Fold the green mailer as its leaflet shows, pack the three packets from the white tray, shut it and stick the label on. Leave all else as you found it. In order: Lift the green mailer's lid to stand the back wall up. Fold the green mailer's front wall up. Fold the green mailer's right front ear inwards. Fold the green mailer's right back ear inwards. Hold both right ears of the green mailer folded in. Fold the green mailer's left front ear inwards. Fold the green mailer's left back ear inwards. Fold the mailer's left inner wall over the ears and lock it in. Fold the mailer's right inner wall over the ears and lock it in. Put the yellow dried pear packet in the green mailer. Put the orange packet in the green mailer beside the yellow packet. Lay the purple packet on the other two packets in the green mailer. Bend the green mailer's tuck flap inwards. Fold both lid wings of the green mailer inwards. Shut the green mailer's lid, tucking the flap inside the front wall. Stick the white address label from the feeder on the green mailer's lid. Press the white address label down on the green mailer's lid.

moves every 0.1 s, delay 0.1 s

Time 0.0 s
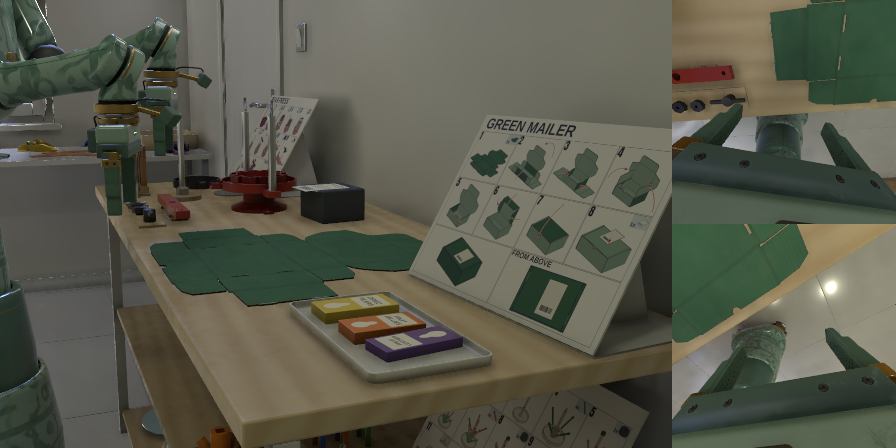C511 R415553539499600500508500400110e345502553 L413540630500600500509500400110e346497657

hold
B501497501
B502491505
R500500499 L500500499 B504482510
B506473515
B508465519
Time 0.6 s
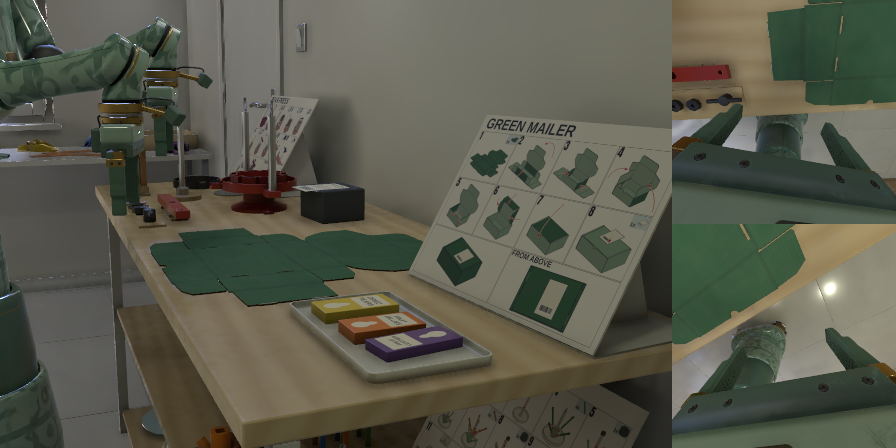C511 R418552536500600500511500401110e347502550 L414540627500600500511500401110e346497654

B510458523
B512452527
B513447530
B514443531
B515442532
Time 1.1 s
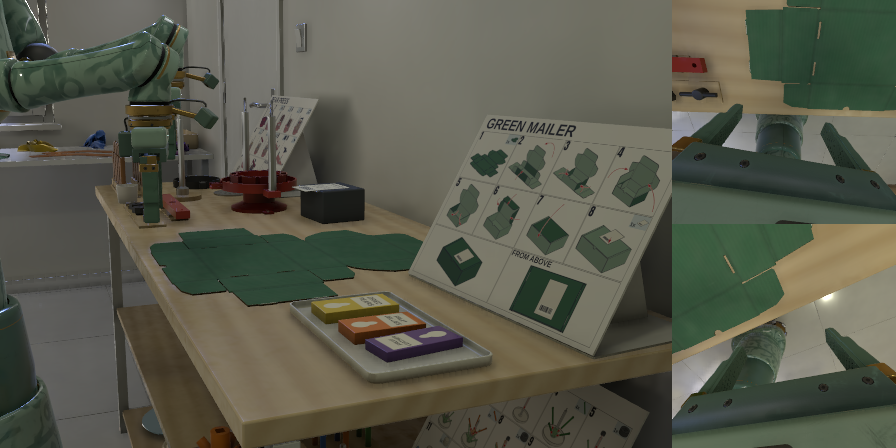C511 R433553523500600500520500402110e360502530 L420540613500600500520500402110e350497634

B515442532
B514444531
B513447529
B512450527
B511456524
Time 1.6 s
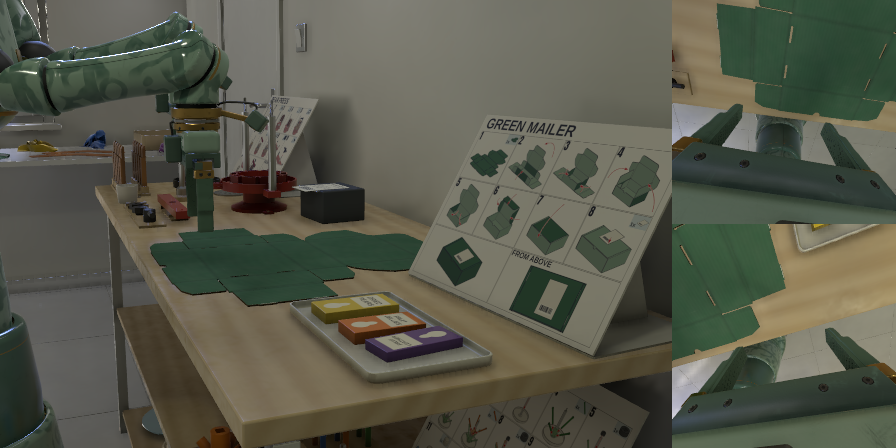C511 R453553508499600500531500405110e380502507 L430540596500600501531500405110e358497609

B509464520
B506472516
B504481511
B502490505
hold
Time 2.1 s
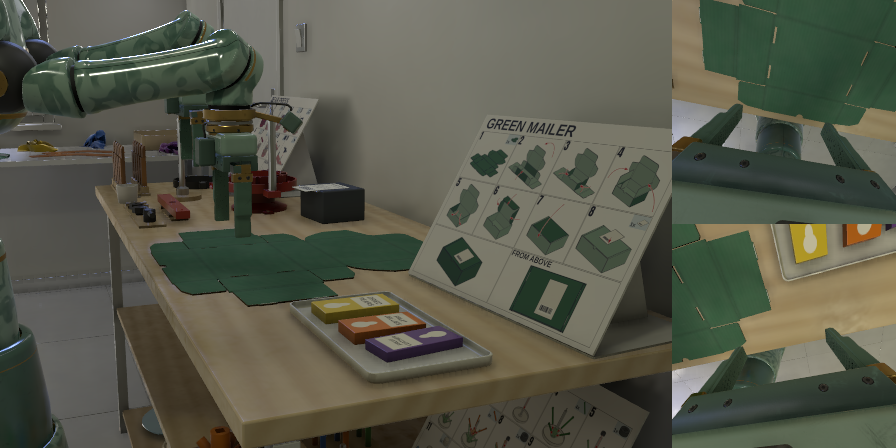C511 R464553502499600500537500407110e392502495 L435540588500600501537501407110e363497595

hold
hold
hold
hold
hold
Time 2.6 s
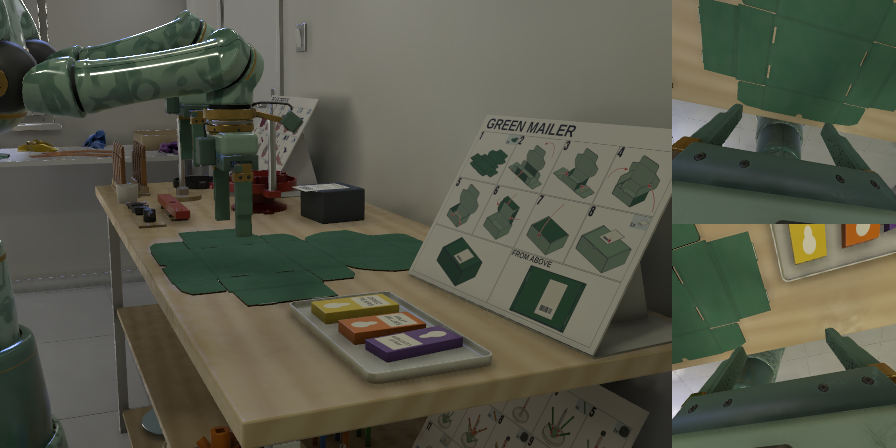C511 R464553501499600500537500407110e393502494 L435540588500600501537500407110e364497594

hold
hold
L502501496499501500500
L505503489498504499500e505498505
L508505480496508499500e509495510
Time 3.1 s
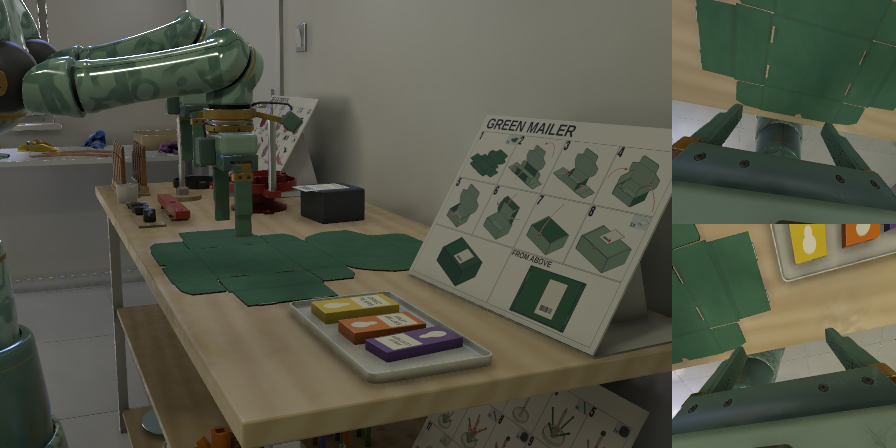C511 R464553502500600500537500407110e393502494 L435540587500600500537500407110e364497594

L510510475494511500500e513492514
L509515472492512500500e517489518
L507521475492512501500e519487522
L504526485493510502500e520484525
L503531502494506503500e520481527
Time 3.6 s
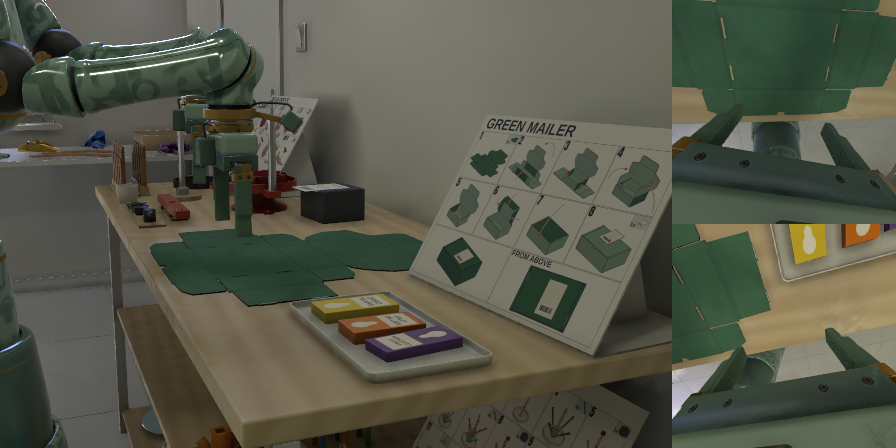C511 R464553501500600500537500407110e393502494 L441548574498599489517489402110e372492602

L504532521496501502500e519478529
L508530540499496500500e518476529
L514526558502492497500e516475529
L519519572504490495500e513476527
L522509579506488492500e510478526
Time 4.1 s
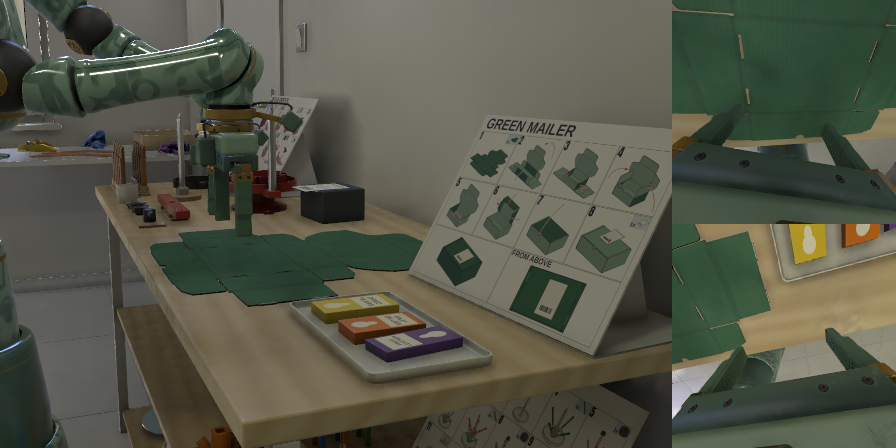C511 R464553501500600500537500407110e393501494 L445564593499599488521488403110e382480616

L522501576507488491500e507479522
L520495567506490491500e506483517
L516493553506493493500e504486511
L510494532504496495500
L504497513
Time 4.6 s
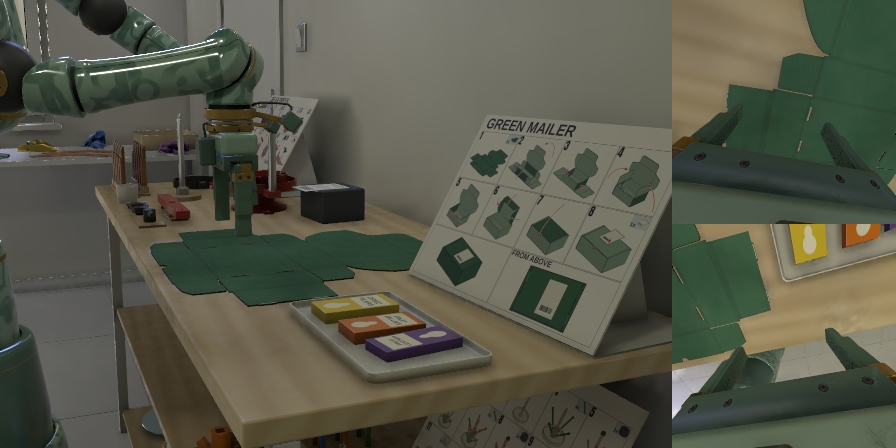C511 R464553502500600500537500407110e393502494 L454563628514599500536495407110e386470626

hold
hold
hold
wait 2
L499499499
hold
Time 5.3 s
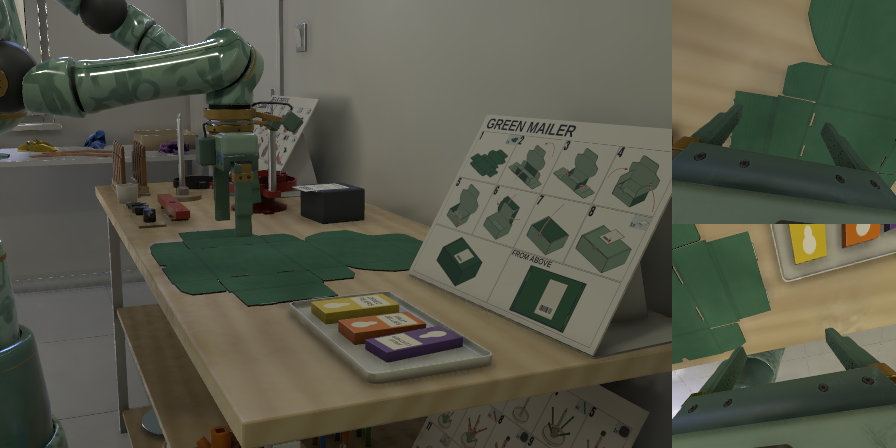C511 R464553502499600500537500407110e393502494 L455563629515599500537495407110e386470627

hold
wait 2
R501499498498498499500
R502499495495496498500
R504498492491493496500
R507496490487489495500
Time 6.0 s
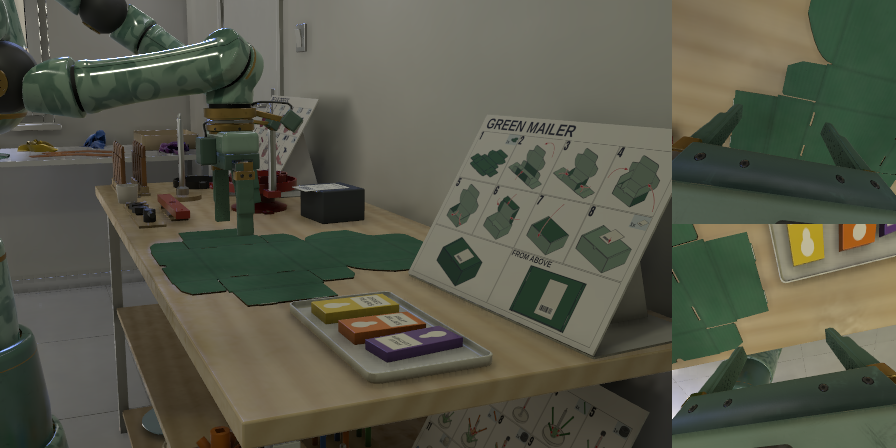C511 R465553500501600496540496408110e392502494 L455563629515599500537495407110e385470627

R510493487483485493500
R512489486479482492500
R516483487475479490500e494502498
R519476491472475489500e493502498
R521469498468472488500e492502496
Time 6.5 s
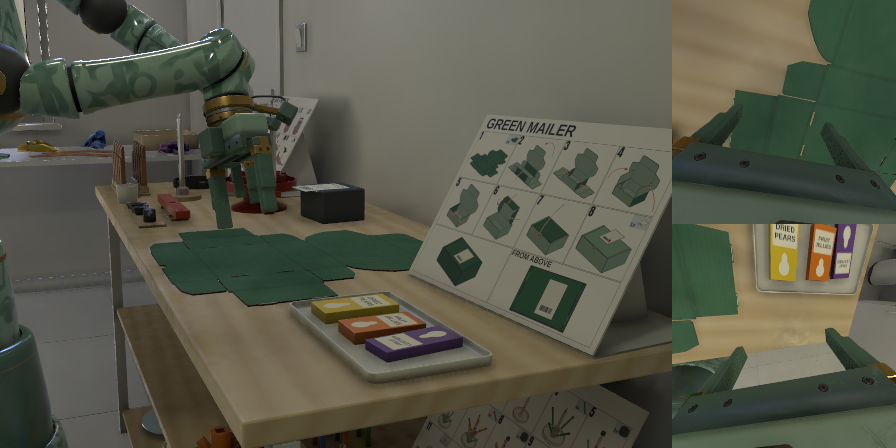C511 R470549495517594470559466426110e391502492 L455563629515599500537495407110e385470627

R522460506465469486500e491502494
R524450519461465484500e490502493
R523444535459462483500e490502492
R520444550460460482500e491502492
R513447563461460481500e492502491
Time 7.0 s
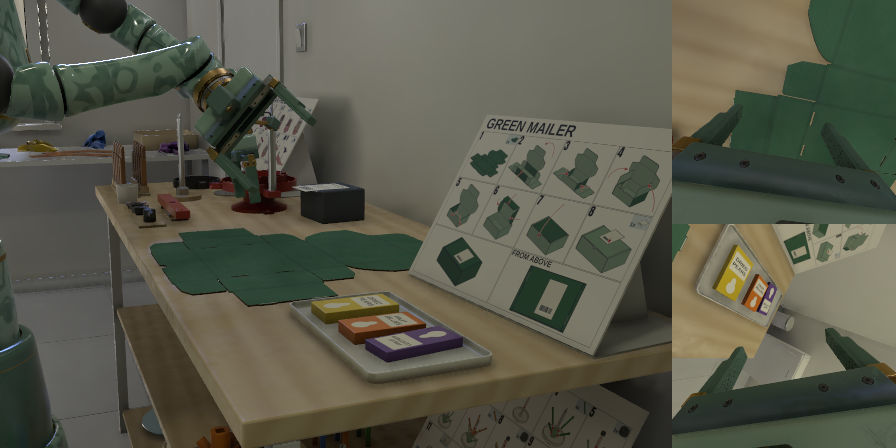C511 R483525502570547446562423513110e386503489 L455563629515599500537495407110e386470627

R505456566461461482500e493502488
R501472554459465486500e494502483
R501490538457469489500e495501477
R500505529455471491500e496500474
R495519527454471493500e497499473 L500500499
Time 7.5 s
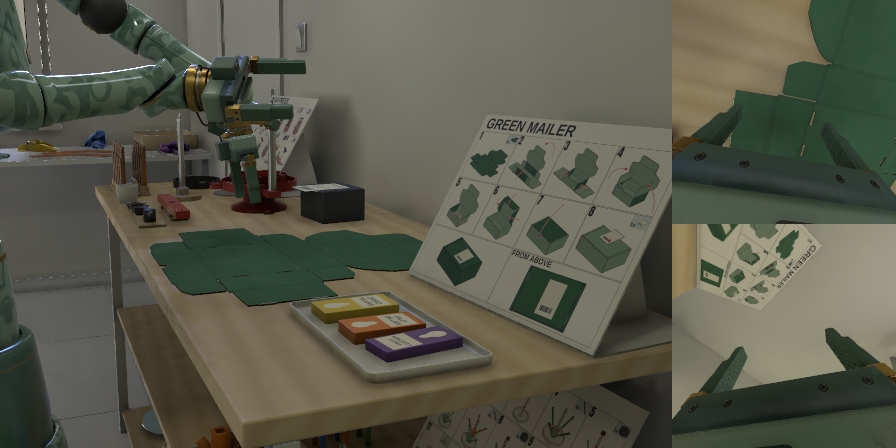C511 R486506531600497492506455589110e382504482 L455563629515599500537495407110e385470627

R489530526453471494500e497499472
R481541524452470495500e497498472
R474552519453468496500e497497472
R468561512453467497500e498495472
R462560517455463495500e507494476
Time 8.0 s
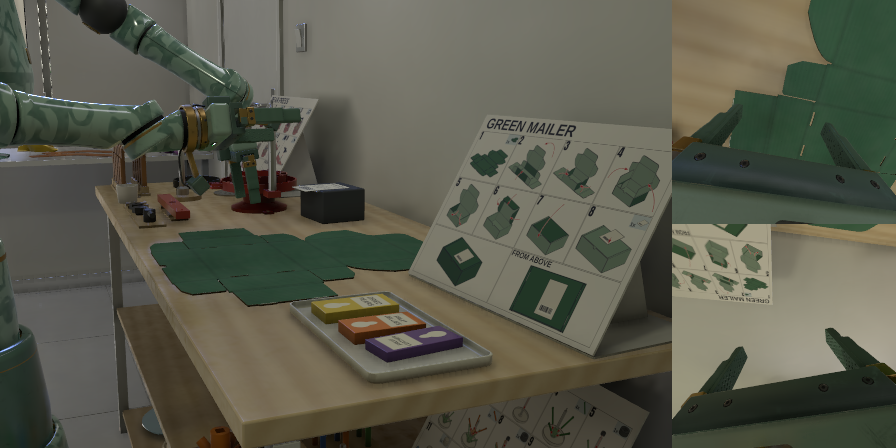C511 R478523544588503548454538580110e381504469 L455563629515599500537495407110e386470627

R459534548464457492500e528494488
R461505573475456489500e548492502
R461492574481457487500e557488509
R460497557480459487500e558483508
R463506534478463486500e556479506
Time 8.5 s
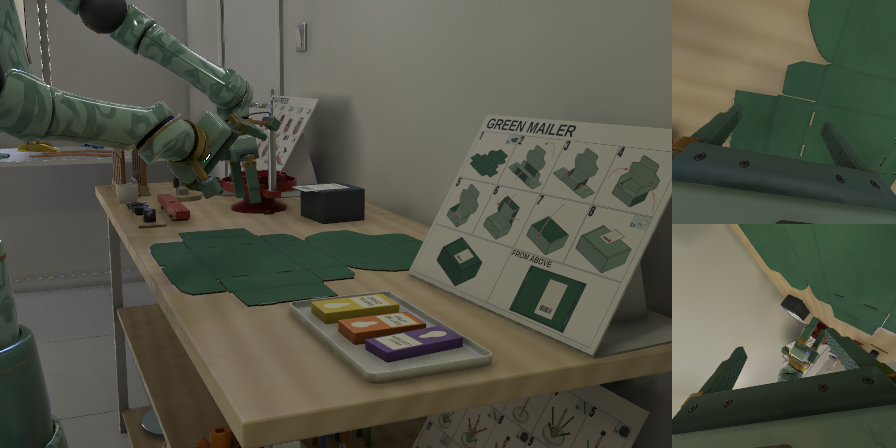C511 R457537571539531587438578500110e396500466 L455563629515599500537495407110e386470627

R470514513476466485500e553476505
R480520497474468485500e549473504
R490524484474472485500e544471504
R500524472474476485500e539470503
R510523463474479486500e535469502
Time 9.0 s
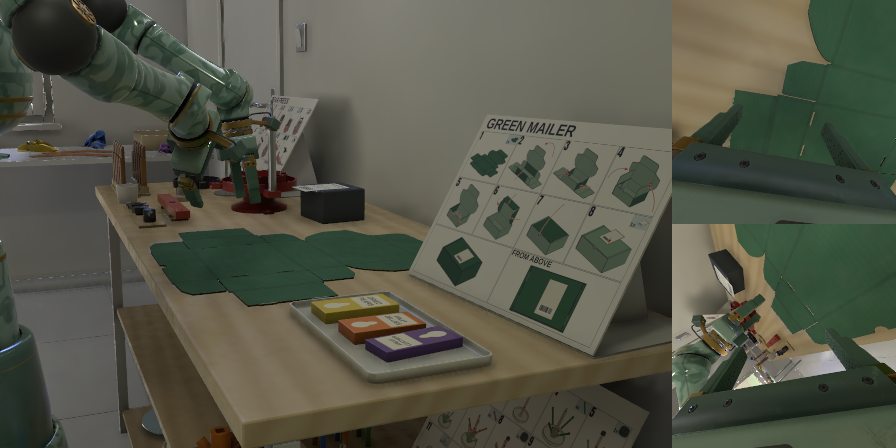C511 R443546577500564577481576437110e422488469 L455563629515599500537495407110e386470627

R517520457475481486500e531470501
R523516454476485487500e526471500
R527511453477488488500e522473499
R529507454479490490500e519475499
R528504457481491491500e516477499
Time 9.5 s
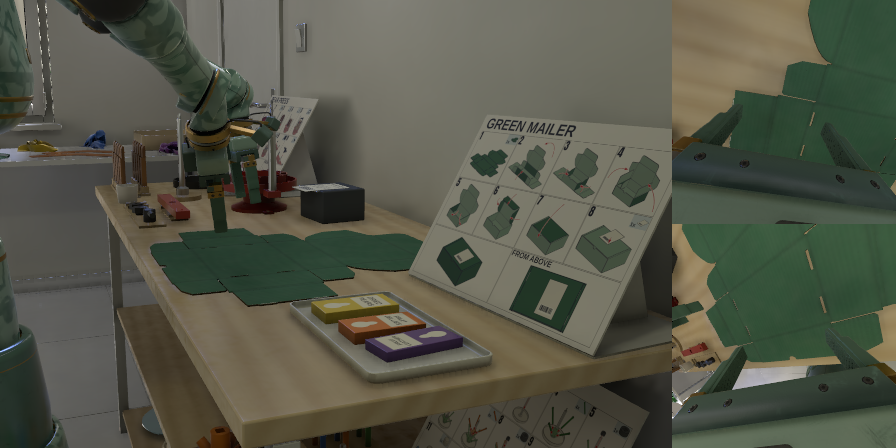C511 R452556555502591542522541411110e436473469 L455563629515599500537495407110e386470627

R526500461483493492500e513479499
R522498466486495493500e510483499
R518497473489497495500e507486499
R514497479492498496500e505490500
R510497486495499498500e504493500
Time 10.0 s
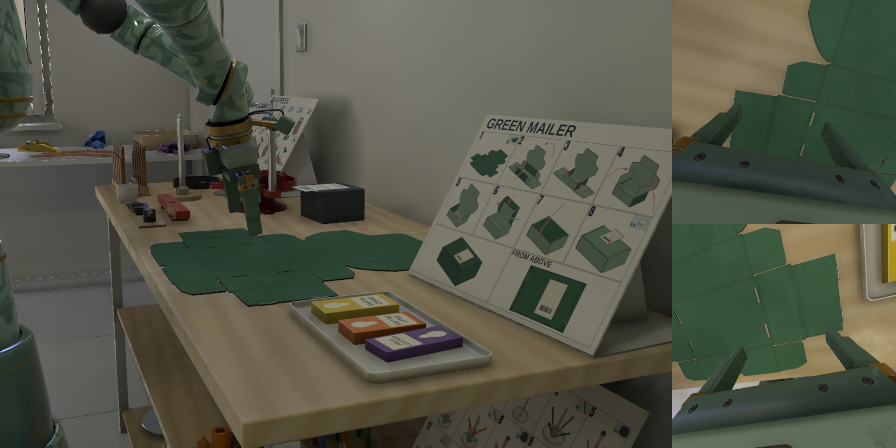C511 R465557536512598516537511408110e443463468 L455563629515599500537495407110e386470627

R505498493497500499500
hold
hold
hold
hold
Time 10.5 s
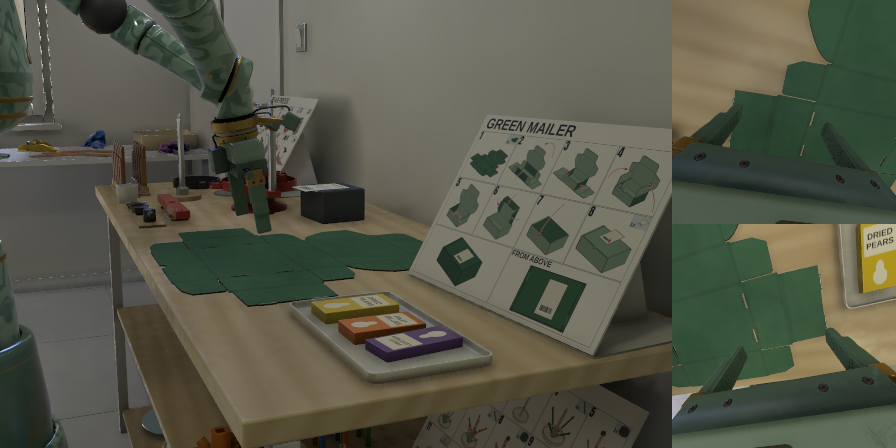C511 R467557532514598511538505408110e444461468 L455563629515599500537495407110e386470627

hold
L500499500
hold
R500499500e501502498 Le499501507
Re502503497
hold
Re502503497 Le498503510
Re503505496 Le497504512
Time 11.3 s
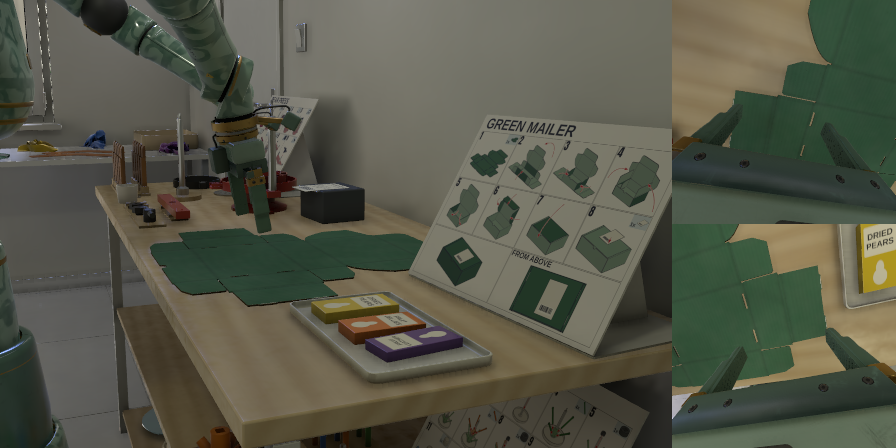C511 R468557532514598511538505408110e444462468 L455563629515599500537495407110e385470630

Re503506495 L499499500e497505513
Re503505496 Le498504511
Re503506496 Le498505511
Re503506495 Le499506512
Re504507495 Le498507512
